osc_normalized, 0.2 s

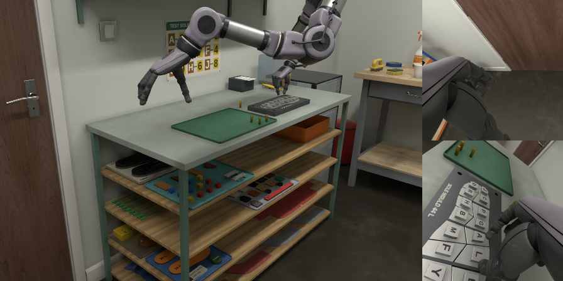R 48 -565 916, 2 3 -100, 86 50 4, 20, tips 15 22 125, 22 69 126, 5 44 65, -12 42 58, -28 39 52. L 592 425 1133, 0 0 -100, -100 0 0, 96, tips 15 12 123, 26 -105 124, 5 -106 125, -16 -106 122, -40 -102 103. Base. Camera 525 1429 1389, -5 -94 -35, -100 5 1

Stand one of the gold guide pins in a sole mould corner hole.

[-0.001, 0.003, 0.042, 0.000, 0.000, 0.000, 0.70, 0.000, 0.007, 0.000, 0.000, 0.000, 0.000, 0.000, -0.003, 0.021, 0.001, -0.006, 0.013, 0.007, -0.012, 0.021, 0.000, 0.000, 0.000, 0.000, 0.000, 0.000, -1.00, 0.000, 0.000, 0.000, 0.000, 0.000, 0.000, 0.000, 0.000, 0.000, 0.000, 0.000, 0.000, 0.000, 0.000, 0.000, 0.000, 0.000, 0.000]
